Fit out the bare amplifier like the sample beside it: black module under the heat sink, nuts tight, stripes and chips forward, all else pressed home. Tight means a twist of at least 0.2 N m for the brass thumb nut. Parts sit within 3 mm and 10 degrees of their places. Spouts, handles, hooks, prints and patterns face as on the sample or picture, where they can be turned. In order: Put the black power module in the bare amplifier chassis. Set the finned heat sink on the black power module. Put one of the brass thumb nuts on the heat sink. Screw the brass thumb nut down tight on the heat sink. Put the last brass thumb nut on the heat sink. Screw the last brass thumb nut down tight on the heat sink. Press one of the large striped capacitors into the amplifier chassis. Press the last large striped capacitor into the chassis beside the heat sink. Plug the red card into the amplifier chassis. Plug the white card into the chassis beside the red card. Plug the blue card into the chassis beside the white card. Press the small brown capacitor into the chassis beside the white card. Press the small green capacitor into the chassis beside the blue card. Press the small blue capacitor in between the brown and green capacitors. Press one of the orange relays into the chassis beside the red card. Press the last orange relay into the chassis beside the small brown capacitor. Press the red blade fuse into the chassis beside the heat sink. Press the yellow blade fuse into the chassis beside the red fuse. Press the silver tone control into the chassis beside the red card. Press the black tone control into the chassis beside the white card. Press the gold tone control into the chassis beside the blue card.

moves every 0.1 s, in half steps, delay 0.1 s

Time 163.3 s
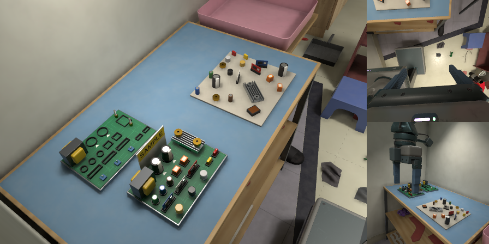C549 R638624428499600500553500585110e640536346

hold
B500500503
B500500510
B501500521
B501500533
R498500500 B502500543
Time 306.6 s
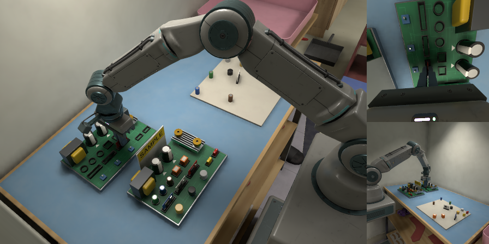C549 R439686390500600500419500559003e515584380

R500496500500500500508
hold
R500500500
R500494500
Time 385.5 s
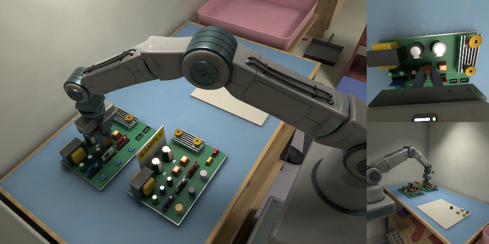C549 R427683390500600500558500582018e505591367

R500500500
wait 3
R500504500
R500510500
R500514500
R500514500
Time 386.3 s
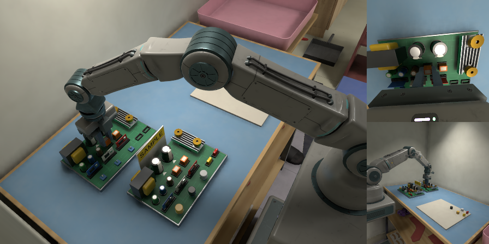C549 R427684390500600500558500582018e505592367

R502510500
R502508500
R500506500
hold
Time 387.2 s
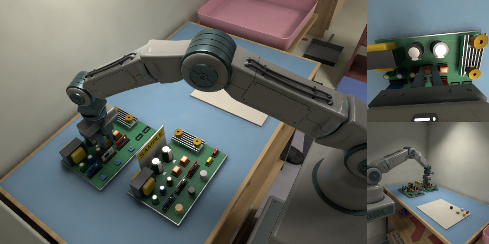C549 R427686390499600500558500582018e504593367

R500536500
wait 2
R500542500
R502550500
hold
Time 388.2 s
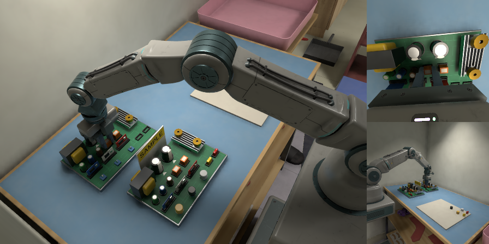C549 R427687390499600501558500582018e504593367

R500498500
R500496500
hold
hold
R500496500500500498510
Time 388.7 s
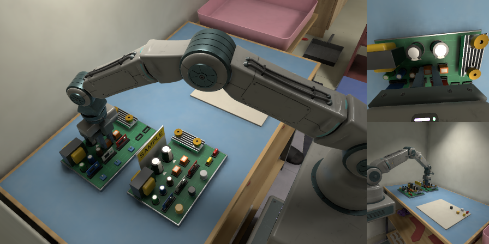C549 R427687390499600500558500582018e505593367

R500496500500500498508
hold
hold
R502494500
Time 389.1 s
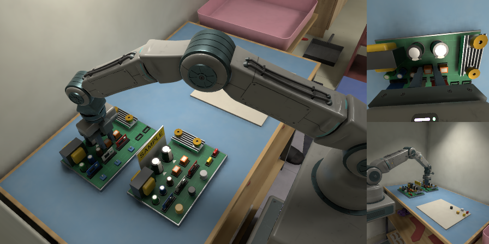C549 R427686390500600500558500582026e504593367

R502480502
R510464510
R521448525
R541448543500502500500
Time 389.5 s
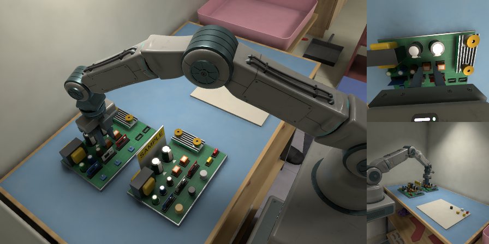C549 R428681391500600500558500582026e506591367

R561462562500504500500
R576480577500504500500
R581490582500504500500
R581498582500504500491
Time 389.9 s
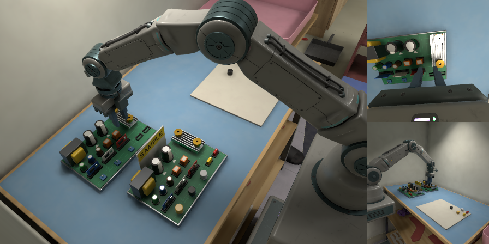C549 R441674404500600500560500580026e514580372

R581500582500504500500
R581500584500504500500
R581498584500504500500
R581500584500504498500
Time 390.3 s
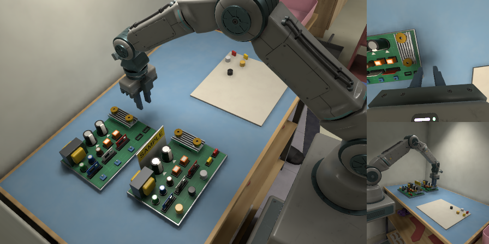C549 R458674421499600500562500578019e523573380

R581500584500504498500
R581500584500506500500
R581500582
R581500582500504500500
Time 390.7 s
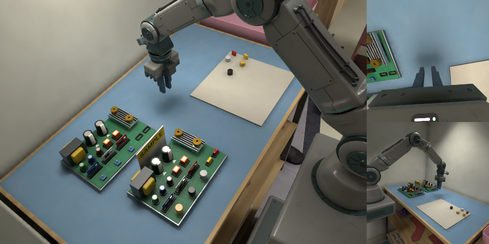C549 R475674437500600500565500576017e531570387

R581502582500504500500
R581502584500506500500
R581502584500506500500
R581504584
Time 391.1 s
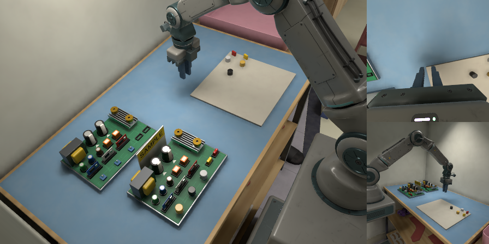C549 R491674454499600500567501574017e539570395

R581504584502504500500
R583504584502506500500
R583506582
R581510582500504498500
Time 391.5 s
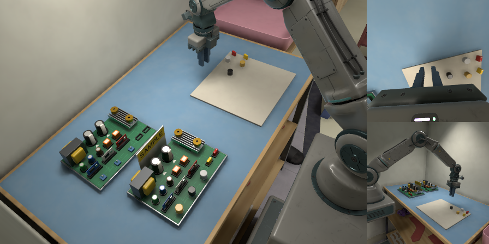C549 R508675471500600500570500572017e547572404

R579510583500504500500
R581514582500506500500
R581516584500506500500
R573520576
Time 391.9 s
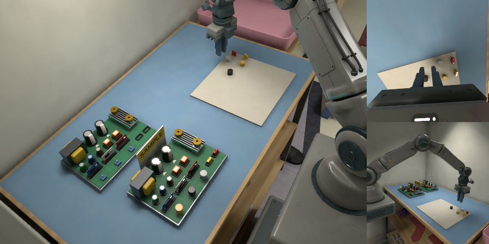C549 R525677487500600500572500569017e554578413

R563522563500504500500
R545524544
R528526527
R510524512502500500500
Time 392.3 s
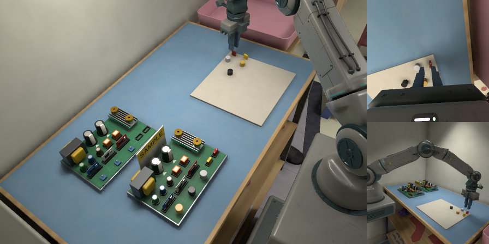C549 R537682499500600500573500568017e560588421

R503514506
R500508500
hold
hold
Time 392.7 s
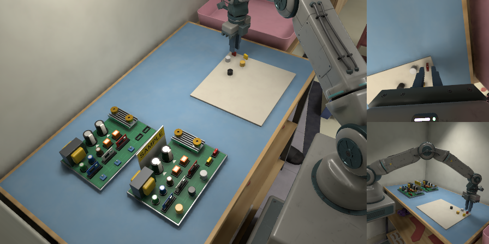C549 R537685500500600500573500568017e560590423

hold
R500506500500502500500
R500514500
R500520500500502500500
R500518500
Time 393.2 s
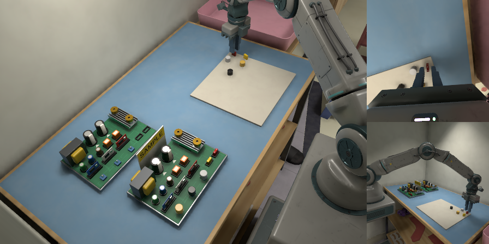C549 R537686500500600500574500567017e560591423

R500514500
R500508500
R500504500
hold
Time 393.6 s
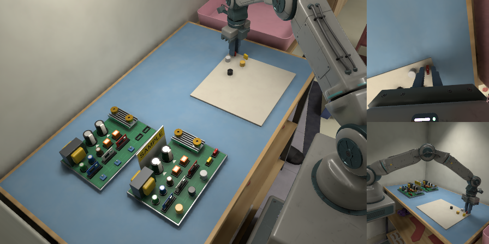C549 R537689500500600500574500567017e560592424

R500500500500500500482
hold
hold
hold
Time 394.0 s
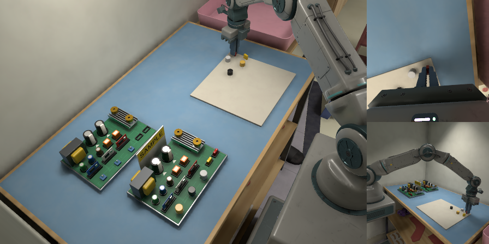C549 R537689500500600500574500567006e560592424

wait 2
R498486498
R495472495500502500500
R481458477500510500500
R466454458500518500500
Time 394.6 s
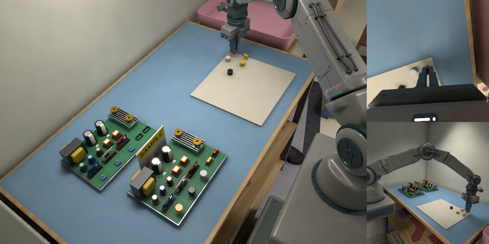C549 R537686499500600501575500566005e560591423

R445456433500524500500
R434462419500530500500
R426470410498536500500
R424476409498536500500
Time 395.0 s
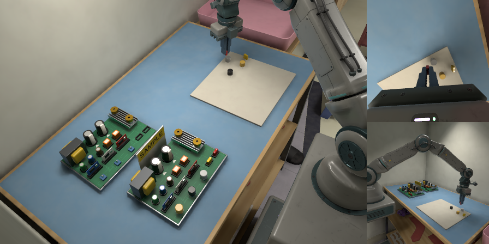C549 R525678486500600501586500551005e554579414

R423484407498536500500
R425488406500536500500
R425490406500538498500
R423492407500538498500
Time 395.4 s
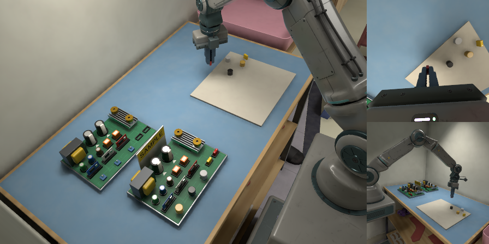C549 R510674467500600500596500527005e546571402

R421496407500536500500
R423498407500536500500
R425500406498536500500
R425502406498538500500
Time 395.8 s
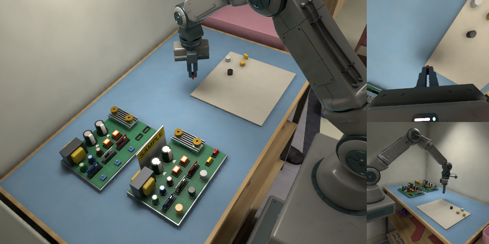C549 R494673448500600500600500501005e537567389

R425506406500538500500
R423506407500536500500
R423508407500536500500
R426510408500536500500
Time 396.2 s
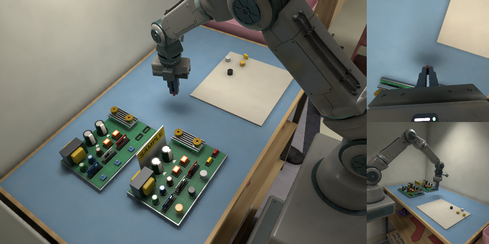C549 R478675430500600500597500475005e528566378

R425514406500538500500
R426518410500536502500
R434520421500532502500
R449522436500526500500
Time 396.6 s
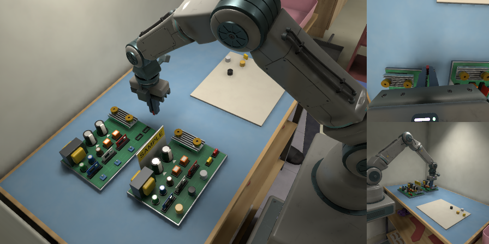C549 R463677412500600500588500452005e520569366

R468524459500516500500
R481526477500508500500
R492520491
R497510496
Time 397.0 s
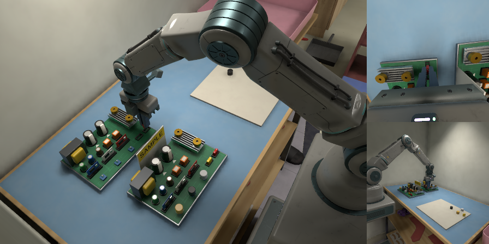C549 R456682404500600500582500443005e515573361

R500504500
hold
hold
hold
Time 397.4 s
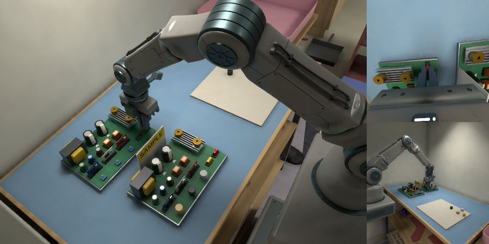C549 R456683404500600500582500443005e514574361

R500506502
R501512504
R500514502
R500510502
R502508500
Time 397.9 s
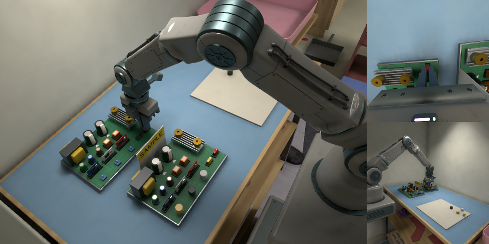C549 R456685404500600500582500443005e513575362

R502508500
R500506500
hold
hold
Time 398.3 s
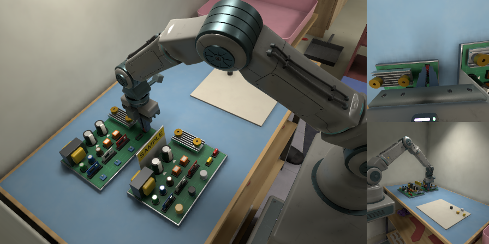C549 R456686404500600500582500443005e513576362

R500512500
R500520500
R500526500
R500532500
hold
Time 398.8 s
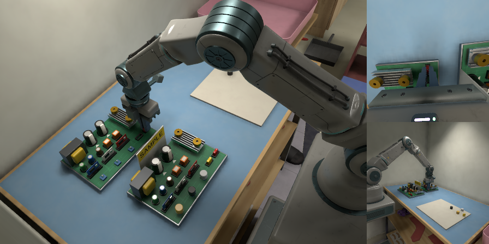C549 R456687404499600500582501443005e513576362

R500532500
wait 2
R500518500e500504508
R500506500
R500500500
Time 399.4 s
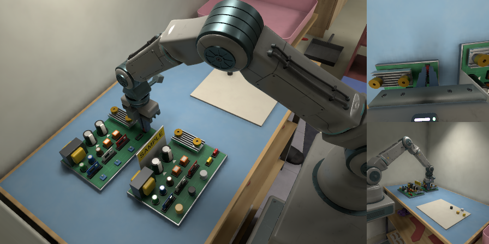C549 R456687404500600500582501443005e513576362

R500496500
hold
hold
R500496500500500500510
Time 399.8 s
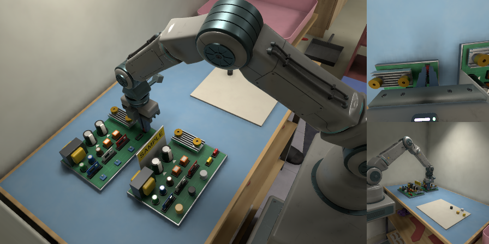C549 R456687404500600500582500443005e513576363

R500496500500500500509
hold
hold
R502494502
R505482503
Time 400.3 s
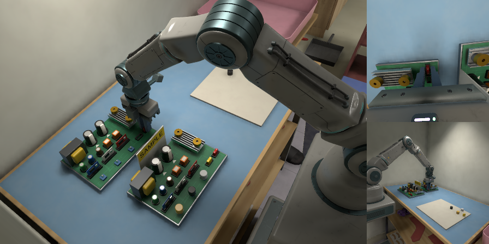C549 R456686404500600500582500443014e514575363

R515472515500496500500
R533470533500488500500
R551472554500480500500
R566476567500474500500
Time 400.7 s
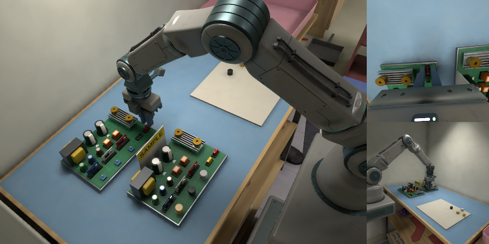C549 R459682407500600500584500446014e517572364

R575480573500470500500
R578484577500470500500
R578486579500470500503
R578490579500470500500
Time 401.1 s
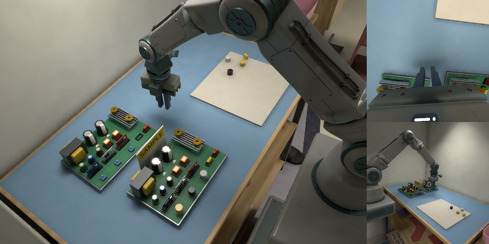C549 R474677421500600500593501463014e525566372

R578492579500470500500
R578494579500470498500
R578496579500470498500
R578496579500470500500
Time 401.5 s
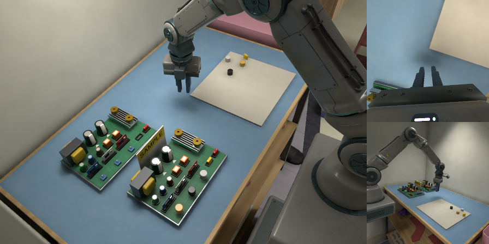C549 R490676437500600500599500484017e534564382

R578498579500470500500
R578500579500470500500
R578502579500470500500
R578502577500470500500
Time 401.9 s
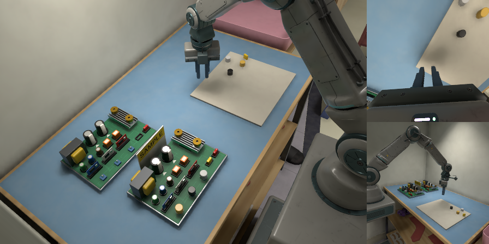C549 R506675452500600500600500505017e542564392

R578504579500470500500
R578508577500470500500
R578508579500470500500
R578508577502470500500
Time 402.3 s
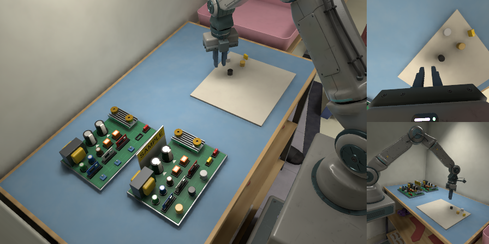C549 R522676468500600500597500526017e551567402

R578510577502470500500
R578514577500470500500
R573518572500472500500
R561522562500478500500
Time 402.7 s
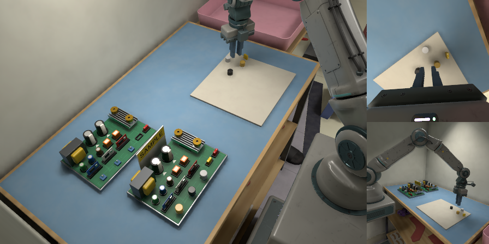C549 R538678483500600500589500546017e560573412

R543524543500484500500
R525526526500490500500
R510522512
R503514504
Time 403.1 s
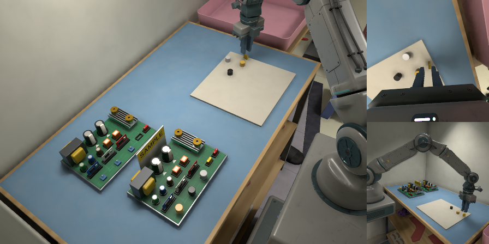C549 R548683493500600499582500557017e565581419

R500506500
hold
hold
hold
